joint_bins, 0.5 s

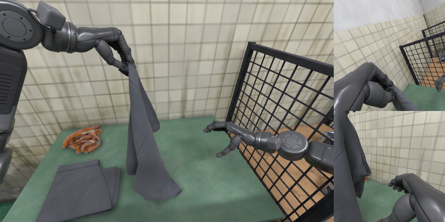R joints 40 85 -55 118 135 -13 -21, 432 -242 1102, 19 69 -70, 89 19 42, 85, tips 15 -3 124, 21 97 125, 3 96 125, -12 97 121, -27 95 107. L joints 80 24 -30 99 74 -78 22, 489 25 1380, 18 -51 -84, -65 58 -50, 0, tips 14 -37 124, 22 -49 125, 4 -48 126, -12 -47 122, -28 -88 110. Torso joints 394. Base. Head -9 34. Camera 79 -15 1504, 82 -12 -57, -15 -99 0

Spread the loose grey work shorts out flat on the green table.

119 122 137 117 166 114 130 224 128 128 128 128 128 128 128 128 128 128 128 128 128 128 128 132 120 138 93 169 119 74 0 128 128 128 128 128 128 128 128 128 128 128 128 128 128 128 128 128 128 128 128 128
